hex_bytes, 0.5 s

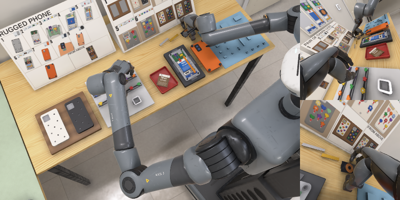R 150 1136 819, 0 100 1, -34 -1 94, 28, tips 17 16 108, 27 76 109, 6 44 75, -13 40 67. L -127 1043 533, 12 98 14, -38 17 -91, 21, tips 17 -28 123, 25 -66 125, 6 -65 125, -14 -66 121. Base. Camera 1147, -3 93 38, 100 3 0

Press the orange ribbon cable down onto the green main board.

8018046088008008007E47FE74C8BD80E8AC8CB800800800800800800800800800800800800C89800800800800800800800800800800800800800800800
